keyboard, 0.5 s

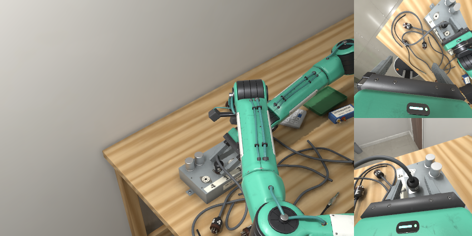R 19 1181 1106, -76 54 -36, -44 0 90, 62. L 103 968 936, 0 100 0, 30 0 95, 110. Camera 1262, -7 66 75, 100 10 0

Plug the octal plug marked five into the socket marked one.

R> d41 r48 w19
